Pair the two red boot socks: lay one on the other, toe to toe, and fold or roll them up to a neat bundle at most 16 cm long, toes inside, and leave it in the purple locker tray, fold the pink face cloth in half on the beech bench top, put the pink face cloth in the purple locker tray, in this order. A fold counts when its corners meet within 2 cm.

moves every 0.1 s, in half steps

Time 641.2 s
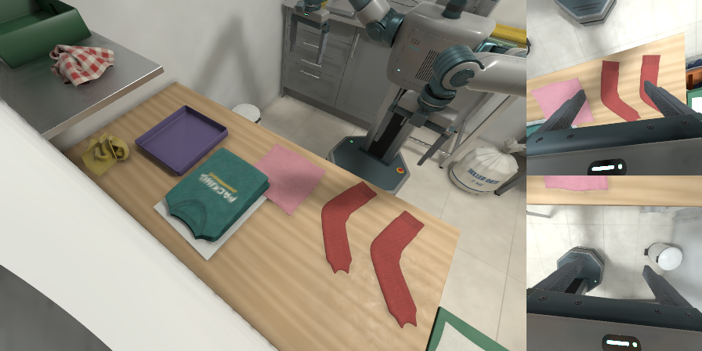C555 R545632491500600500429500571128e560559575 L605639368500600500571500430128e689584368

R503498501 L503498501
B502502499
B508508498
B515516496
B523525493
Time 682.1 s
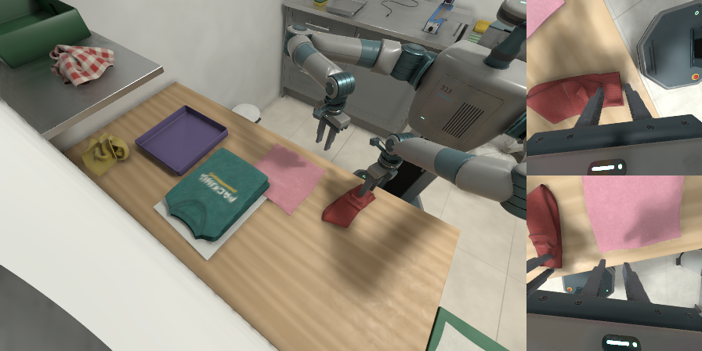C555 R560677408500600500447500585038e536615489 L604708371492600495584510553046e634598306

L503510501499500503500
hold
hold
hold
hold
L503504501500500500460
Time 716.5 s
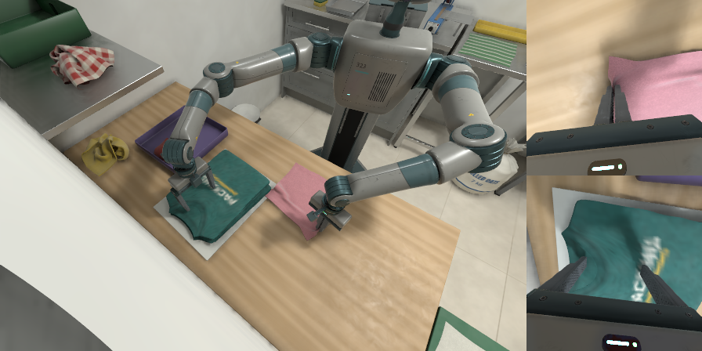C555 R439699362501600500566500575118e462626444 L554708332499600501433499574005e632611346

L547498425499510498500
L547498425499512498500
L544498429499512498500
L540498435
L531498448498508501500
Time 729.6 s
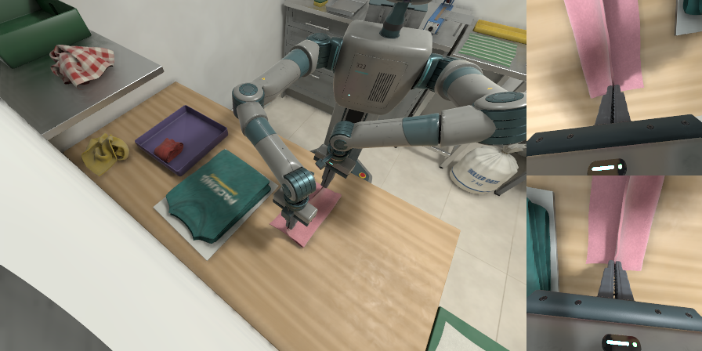C555 R524695331500600500576500435003e490623409 L560695372500600500424500565003e634591351

R504498498
R505498497
hold
hold
hold
hold
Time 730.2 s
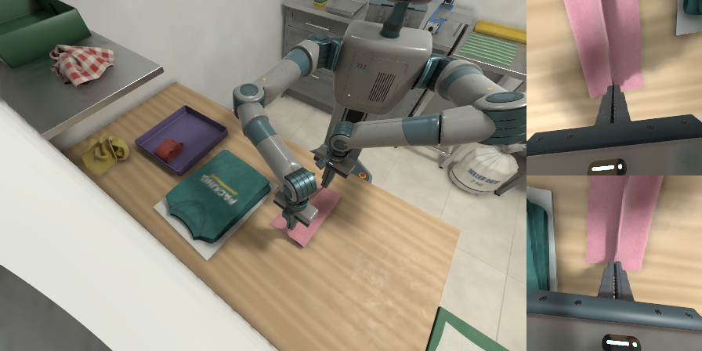C555 R524695330500600500576500435003e490623408 L560695372500600500424500565003e634591351

R485500516 L485502516
R468506530 L469506532e457504516
R449516546 L449516548
R441528554e449512548 L442528556
R444538550e456514543 L447538551
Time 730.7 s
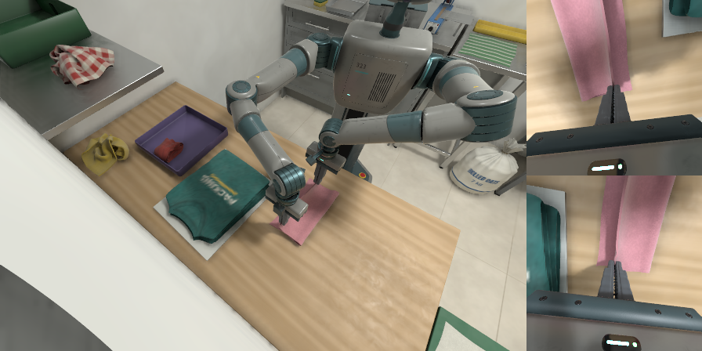C555 R517698337500600500576500435003e484624414 L553698379500600500424500565003e626592353

R455544541e465518534 L456544543
R471542529e480522523 L471542529
R482534519 L482536519
R492522510 L492524512
hold
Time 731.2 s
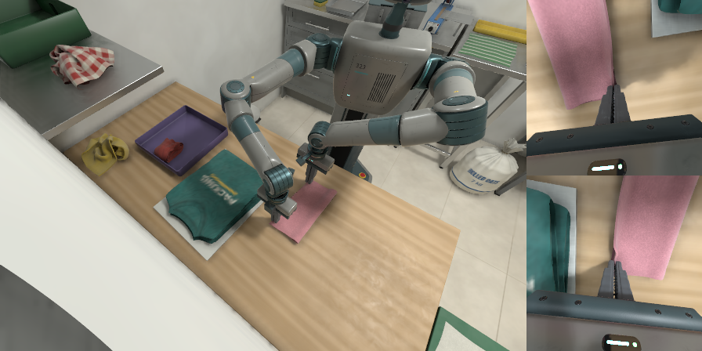C555 R511706341500600500576500435003e479627419 L548705383500600500424500565003e617597356

hold
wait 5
L504498500
hold
hold
hold
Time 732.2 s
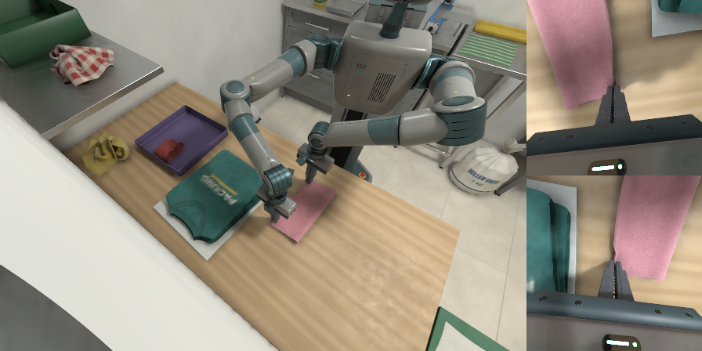C555 R511706341500600500576500435003e479627419 L548706384500600500424500565003e617598356

hold
R503498501498500501540 L503500501500500500540
R503498501498500501540 L503500501500500500540
R503498501500500500523 L503500501500500500538
R503496501501500502500
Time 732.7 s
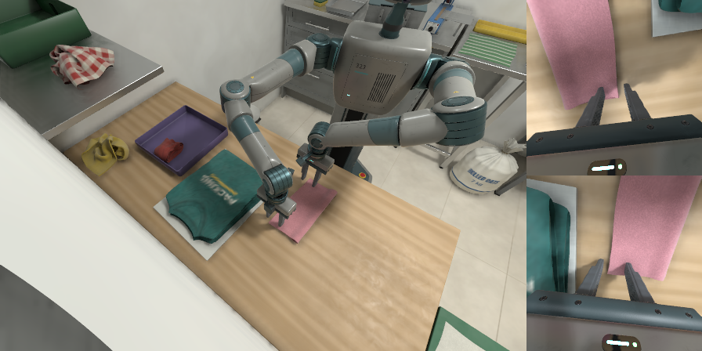C555 R511706341500600500576500435046e478627419 L548706384500600500424500565046e617598356

hold
hold
R503488501 L501488502
R503470501501500502500 L501468502502500504500
R511448495502500504500 L508448494
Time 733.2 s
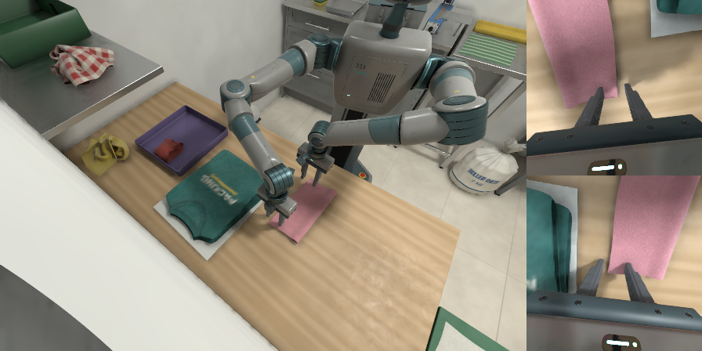C555 R511704341499600501576501435046e479626419 L547704384499600500424499565046e618597356

R524432485504500505500 L525432482504500505500
R546436466504500505500 L545438464504500505500
R569454444504500505500 L568454442504500505500
R581478432505500506500 L581478432504500505500
R585496427505500506500 L585498427506500504500
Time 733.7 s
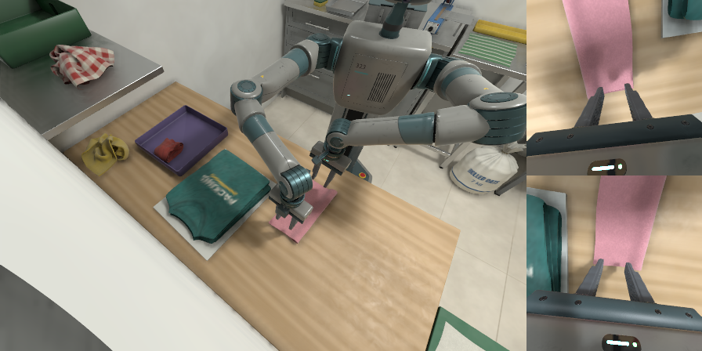C555 R521695332496600504576505435046e488621410 L558695375496600503424495565046e632592351

R577510438505500506500 L577512438506500504500e597514462
R561520452 L561520452504500505500
R540520468502500504500 L541520470504500505500
L521514484
hold
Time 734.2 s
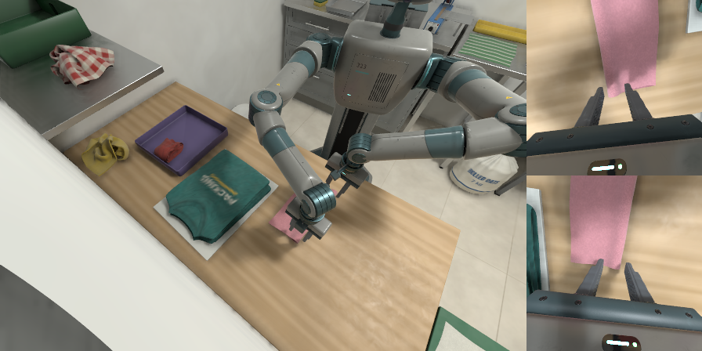C555 R531698324494600506575509435046e503623399 L567698367493600506425490565046e647595346

R503500501
hold
hold
R498518501 L503518505
R493536499 L504536509
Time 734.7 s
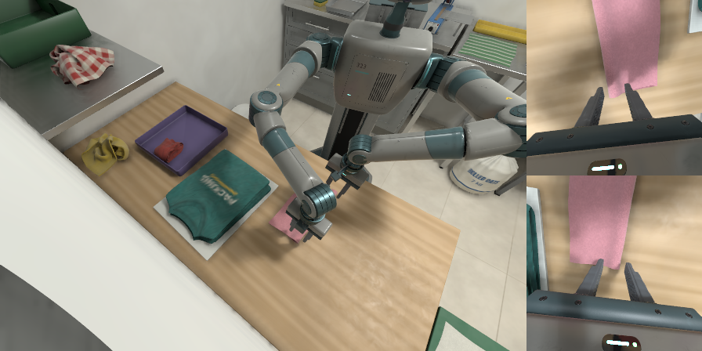C555 R531699324493600506576509435046e503623399 L568699366493600506425490565046e647595345

R493552499 L504552509
R495554498 L503554507
R498546501 L502546504
R501534502 L502534504
R502520504 L501520502
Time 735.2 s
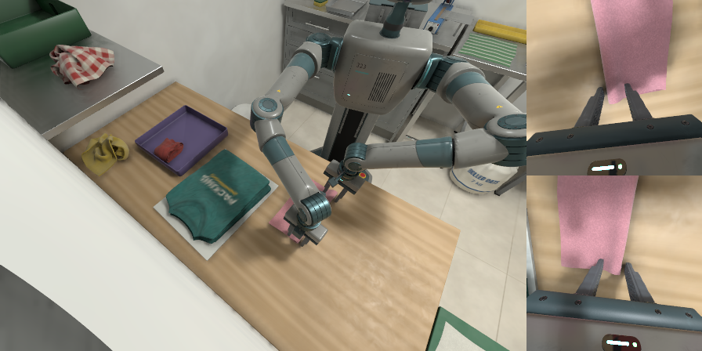C555 R530709324493600506576509435046e504629399 L568708367493600506425490565046e645601344

L501510502
hold
R501504502
hold
hold
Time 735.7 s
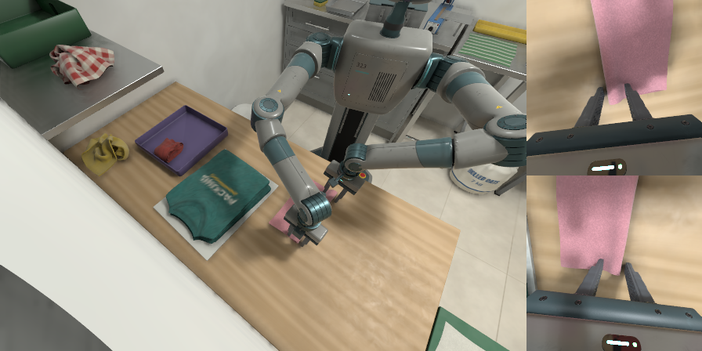C555 R530709324493600506576509435047e504629399 L568709367492600506425490565046e645602344

R501504502500500500460 L501504502499500498460
R501504502500500500460 L501502502499500498460
R501504502500500500460 L503502501499500498490
R503506501499500498491 L504506500499500498495
R503508501499500498495 L503504501499500498492
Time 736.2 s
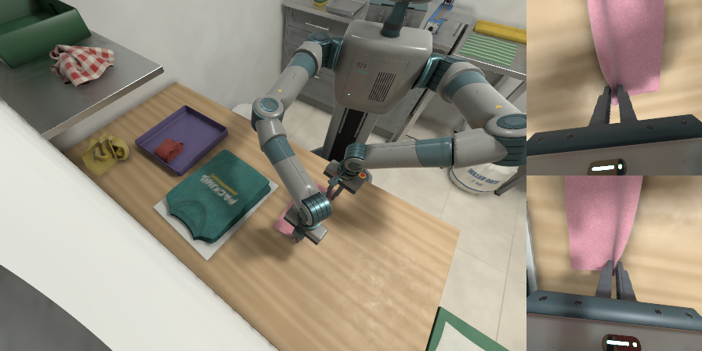C555 R530708324492600506576510435009e505629398 L568708367493600506425490565016e645602344

L503504501499500498492
L503504501499500498495
L503506501500500500495
hold
hold
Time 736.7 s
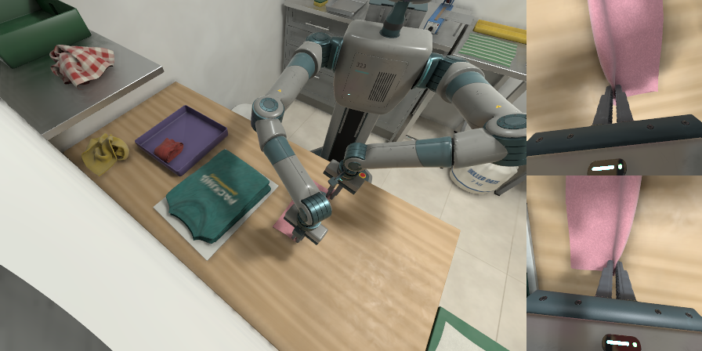C555 R530708324493600506576510435008e505629398 L568708367492600506425490565008e645602344

hold
R500484504 L501482502498500496500
R494456507497502497500 L496456506496500495500
R487420515496502495500 L489420514495500494500
R480388523495502494500 L480390523e480428527
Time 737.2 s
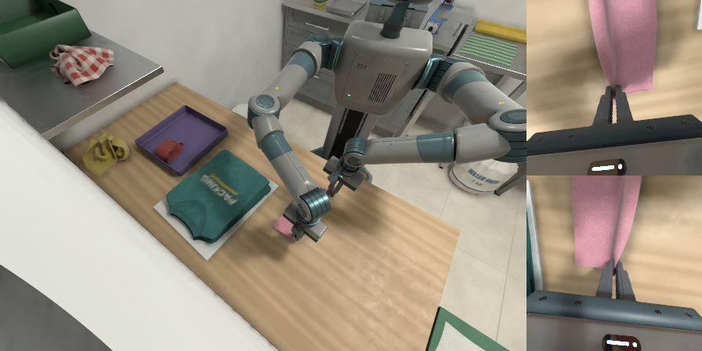C555 R529702324494600505575508435007e502626400 L567702368494600505424493565008e644598345

R469370534495500494500 L468372535495502494500
R461364540495500494500 L461366540
R459362539 L459364541495500494500
R463366535497500495500 L465366534
R474380525497500495500 L474382525496500495500
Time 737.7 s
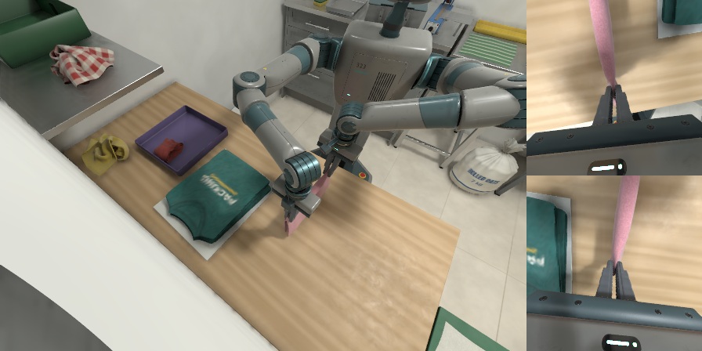C555 R521676331498600501576503435007e491613408 L559676375498600502424497565008e639582353

R484402518496500495500 L484404518496500495500
R492436512 L492438512
hold
hold
hold
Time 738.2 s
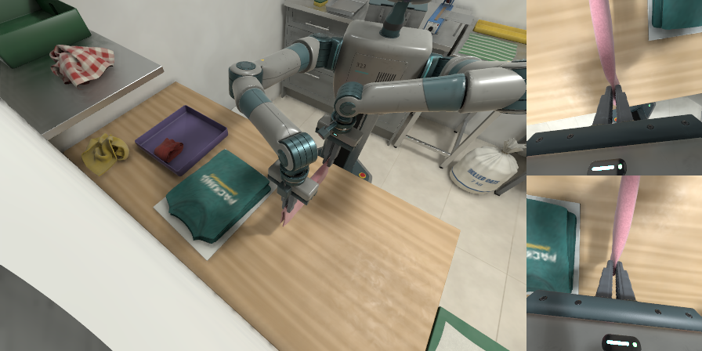C555 R519666333500600500576500435007e489607412 L557666376499600500424500565008e637575357

hold
L503496501
hold
R503498501 L503498501
hold
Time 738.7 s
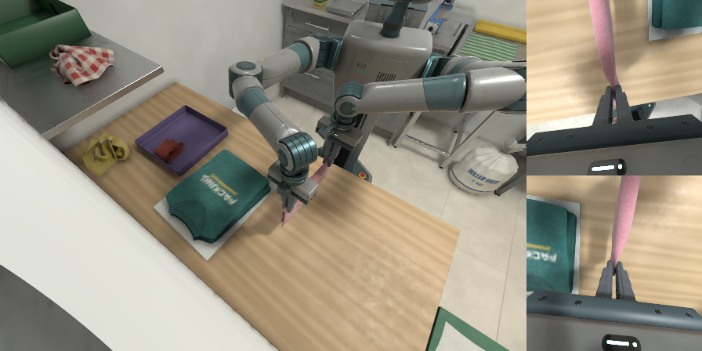C555 R519666333499600500576500435007e489607412 L557666376499600500424500565008e637575357

hold
hold
hold
hold
hold
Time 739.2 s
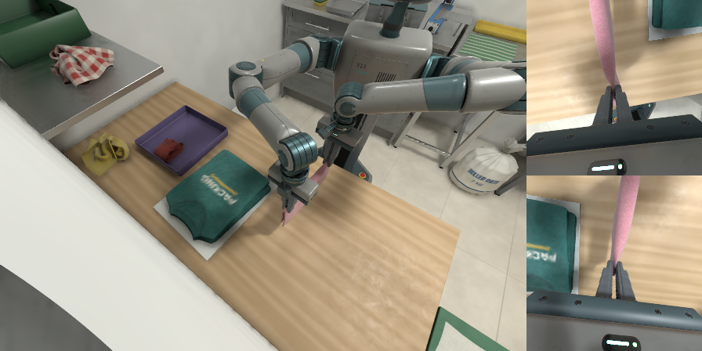C555 R519666333499600500576500435007e489607412 L558666376499600500424500565008e637575357

hold
hold
hold
hold
hold
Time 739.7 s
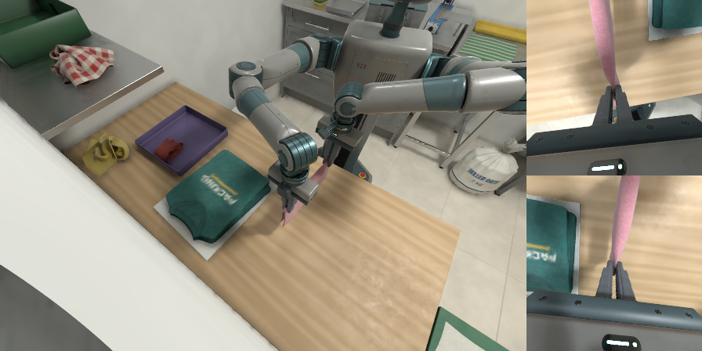C555 R519666333499600500576500435007e489607412 L558666376499600500424500565008e637575357

hold
hold
hold
hold
R491494519499512498500 L510494502499514498500
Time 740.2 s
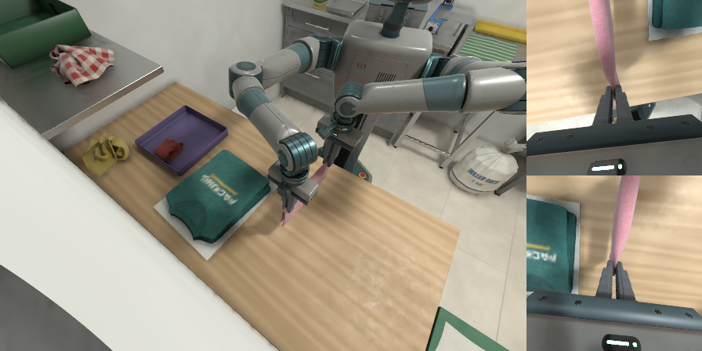C555 R519666333499600500576500435007e489607412 L558666376499600500424500565008e637575357

R479492541499526498500 L516492501499526498500
R463488568499544498500 L522488501499544498500
R454484592500558500500 L526486499500558500500
R451482609500568500500 L524484495500568500500
R455482616502572499500 L524484491500572500500e527520481
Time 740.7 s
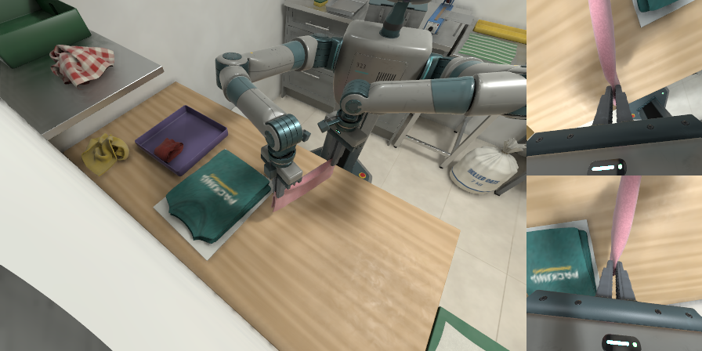C555 R512664347500600499551499414007e478605423 L561664376500600500450500586008e641577355

R462482613502568499500 L517484490500568500500e519518484
R470486602502562499500 L512486488500560500500
R479488583502550499500e463488563 L507488490500548500500
R487490563502538499500 L505490491500536500500
R494492540 L505494496500524500500
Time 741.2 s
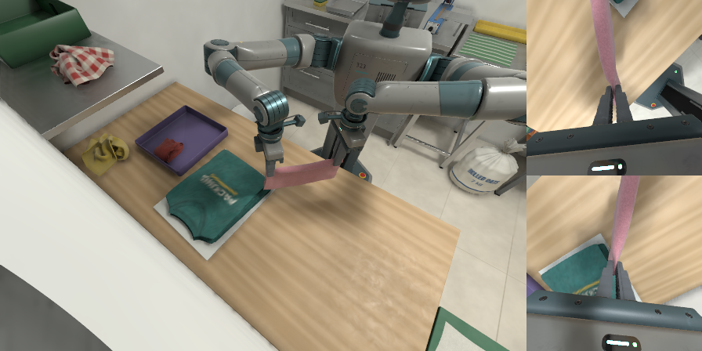C555 R506662364500600499517499401007e467603439 L563662374500600500483500599008e644579352

R498494521502512499500
L503498501
R502498504
hold
hold
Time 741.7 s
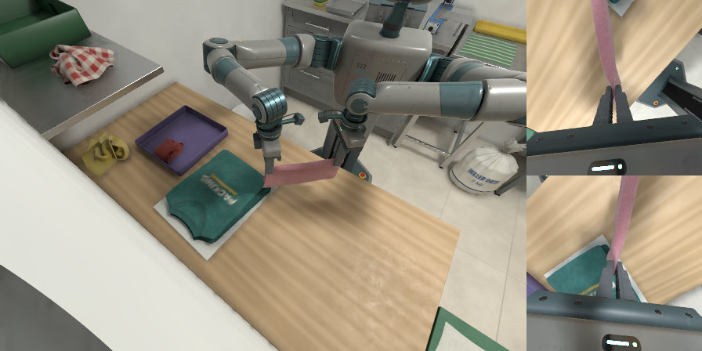C555 R505661366501600500514500401007e466603441 L563661373500600500487500599008e644580352

hold
hold
B500499498
R503498501501502502500 B500497491
B501495479
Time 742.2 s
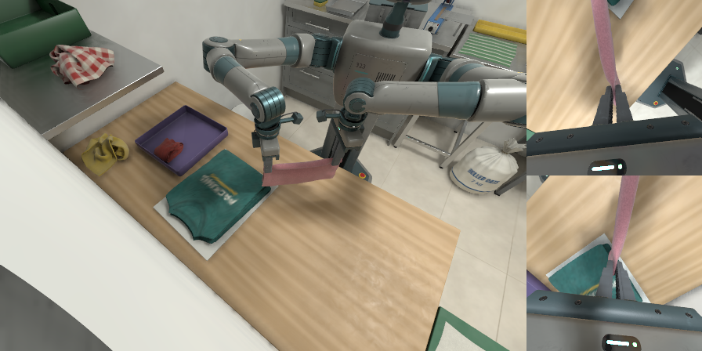C555 R503661368500600500512500401007e465603442 L561661375499600500488500599008e643580352

B501491467
L499498503 B501488455
B501485445
B501483436
B501480429
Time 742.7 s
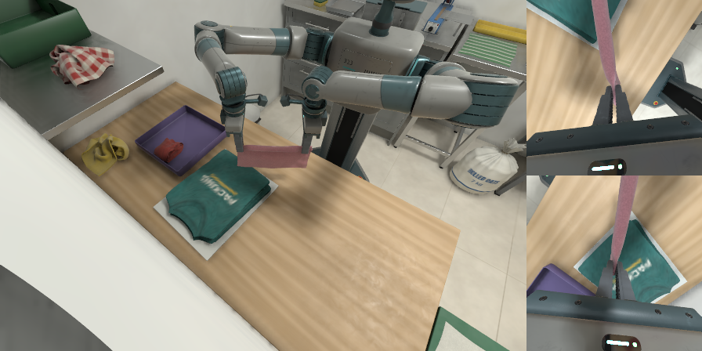C555 R477662394500600501493501400007e454603471 L534661390500600500507500600008e614580352

B501479424
B501478420
B501478417
B501478417
B501479419
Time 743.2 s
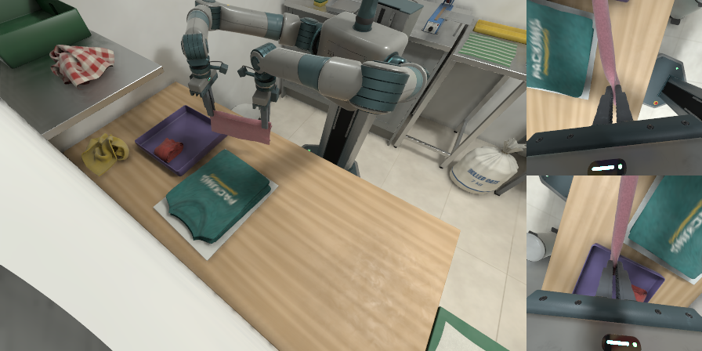C555 R446662444500600500465500407007e447603523 L500661423500600500535500594008e566580364

B501479424
B501481429
B501483437
B501485445
B501488455
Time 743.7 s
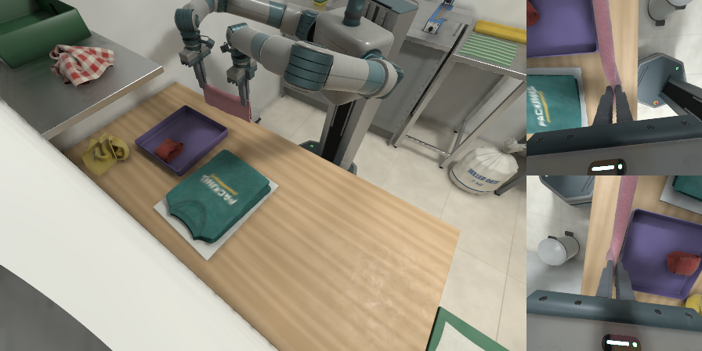C555 R434662485500600500445500416007e452603567 L482661453500600500554500584008e530580384

B501491466
B500494479
hold
hold
hold
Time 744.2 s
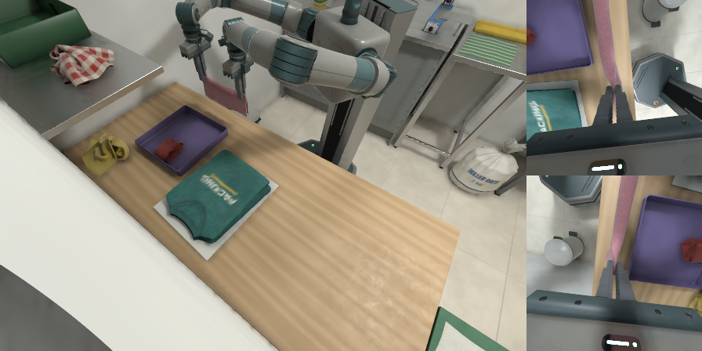C555 R432661498500600500440500420007e456603579 L478661464500600500560500580008e521580391

hold
hold
hold
hold
hold
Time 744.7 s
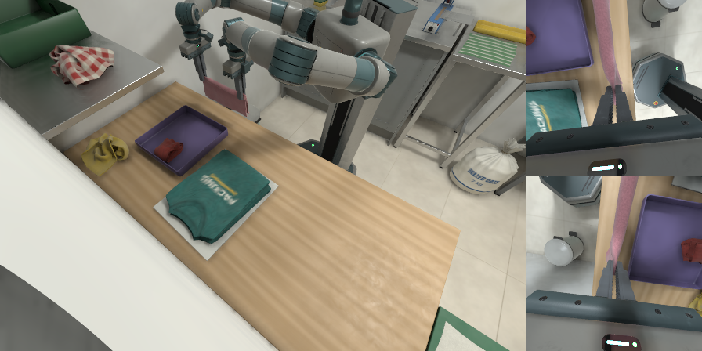C555 R432662498500600500440500420007e456603579 L478661464500600500560500580008e521580391

hold
hold
hold
hold
R479502497 L480502496
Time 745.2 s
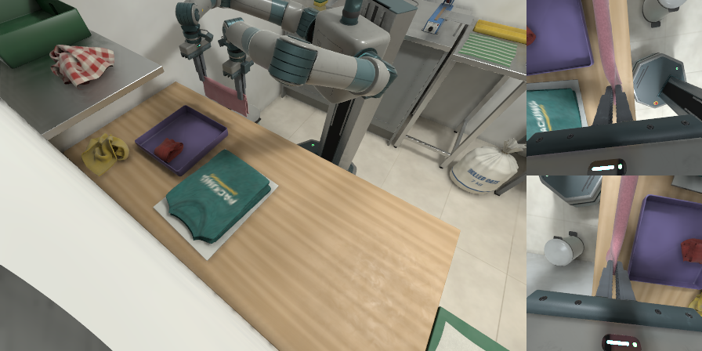C555 R432662498500600500440500420007e456603579 L478661463500600500560500580008e521580391

R453506493 L454506491
R421512486 L421512486
R398514484 L397516482
R390516482 L392518482
R398514484 L397516482
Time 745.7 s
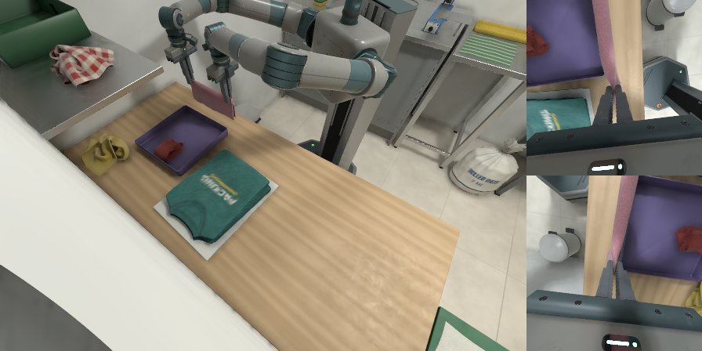C555 R415664496502600501440501420007e454605572 L461664461501600501560499580008e516585395

R416510486 L418514485
R436506490 L437508487
R462502493 L461504492
hold
R495498498
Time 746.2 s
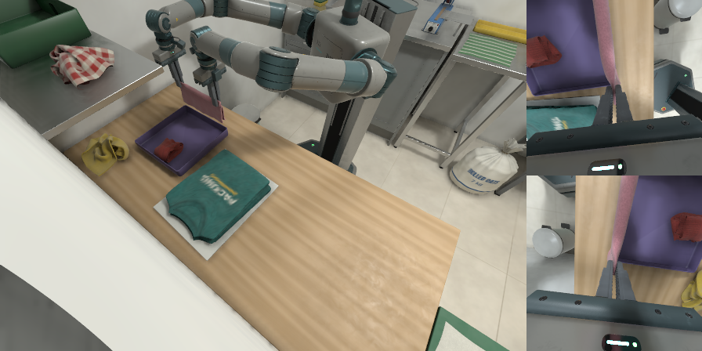C555 R404666494501600500440501420007e452606564 L451666459500600500560500580008e512590400

hold
hold
hold
hold
hold
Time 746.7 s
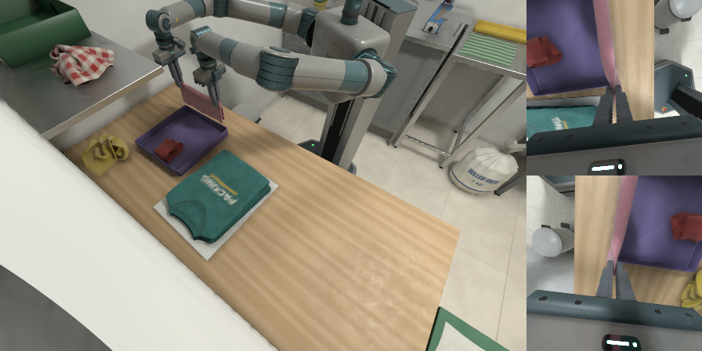C555 R404666494500600500440500420007e452607564 L450666459500600500560500580008e512590400

hold
hold
hold
hold
hold
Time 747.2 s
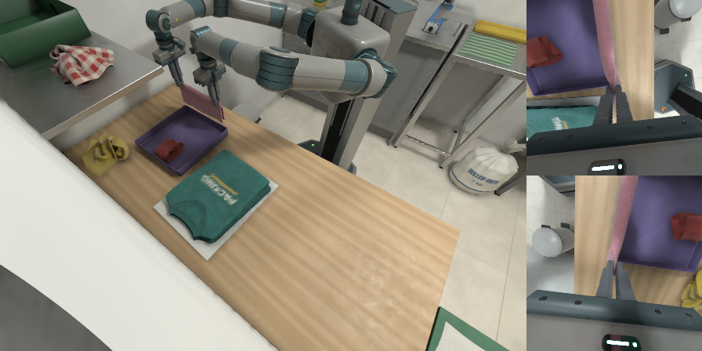C555 R404666494500600500440500420007e452607564 L450666459500600500560500580008e512590400

hold
hold
hold
hold
hold
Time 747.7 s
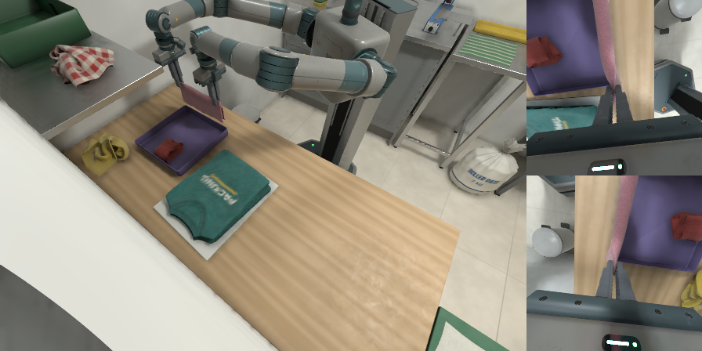C555 R404666494500600500440500420007e452607564 L450666459500600500560500580008e512590400

R504522498 L504524498
R500548496 L503550497
R494582487 L497582488
R484600474 L485600476500500500500e484558494
R472606458 L473606460
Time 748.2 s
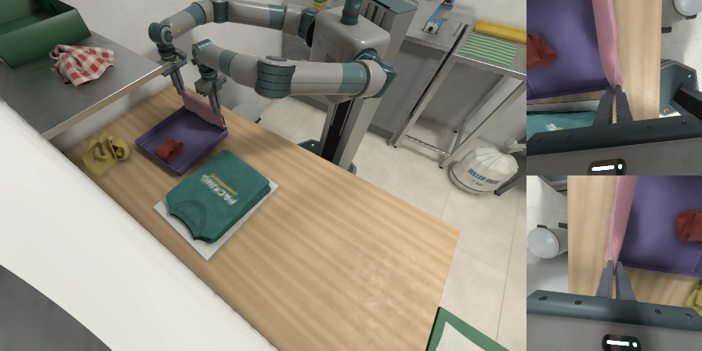C555 R403678492501600501440501420007e451612562 L449678457500600500560500580008e510596399

R461604443501500502500 L461604443
R450596431 L452596430
R445588424 L447588423
R445578424 L446578421
R449566429 L450566426
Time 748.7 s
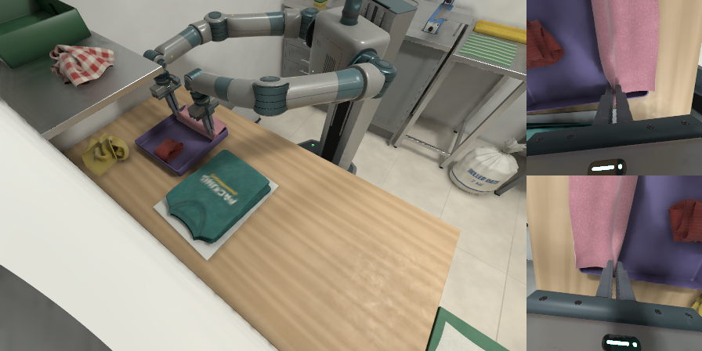C555 R393697478501600501440501420007e450623543 L439697444501600500560499580008e508609397

R457550441 L458550438
R467534452 L467536452
R479518470 L479520470
hold
L499500494
